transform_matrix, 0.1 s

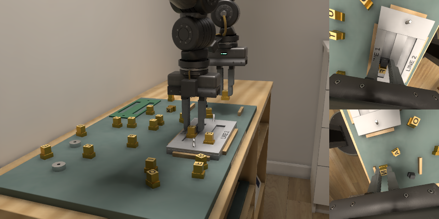R 412 -169 89, -2 0 -100, 100 7 -2, 15. L 429 36 52, 0 0 -100, -100 -7 0, 23. Base. Camera 165 732 307, 42 -86 -28, -90 -43 -3
right matrix: -0.074 0.997 -0.025 0.412 0.997 0.074 -0.001 -0.169 0.001 -0.025 -1.000 0.089; gripper: 0.015
left matrix: 0.074 -0.997 0.002 0.429 -0.997 -0.074 0.000 0.036 0.000 -0.002 -1.000 0.052; gripper: 0.023
base: 0.000 0.000 0.000

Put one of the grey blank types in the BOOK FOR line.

right gripper: 0.000
left matrix: 0.074 -0.997 0.000 0.428 -0.997 -0.074 -0.001 0.036 0.001 0.001 -1.000 0.054; gripper: 0.030
